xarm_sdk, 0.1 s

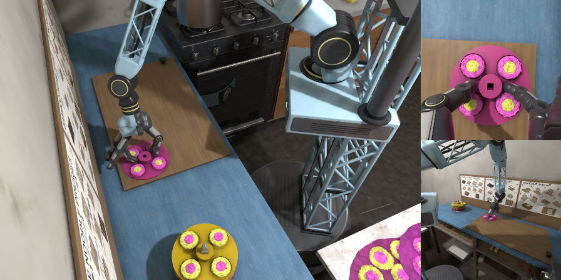R 654 224 38, -18 29 -94, 85 52 0, 53, tips 0 -40 176, 30 125 157, 0 37 178, -30 125 157. Base. Camera 294 915 947, 11 -66 -75, -99 -15 -1
arm.set_servo_cartesian([654.1, 223.7, 38.3, -179.9, -20.0, 121.6])
arm.set_gripper_position(295)
arm.move_thumb(0.0, -39.5, 175.9)
arm.move_index(30.3, 124.6, 157.0)
arm.move_middle(0.0, 36.6, 178.0)
arm.move_ring(-30.3, 124.6, 156.8)
base.move(0.0, 0.0, 0.0)

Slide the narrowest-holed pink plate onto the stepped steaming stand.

arm.set_servo_cartesian([654.0, 224.1, 37.2, -179.9, -20.0, 121.6])
arm.set_gripper_position(246)
arm.move_thumb(0.0, -37.5, 175.9)
arm.move_index(30.3, 124.5, 157.4)
arm.move_middle(0.0, 33.6, 178.0)
arm.move_ring(-30.3, 124.2, 157.3)
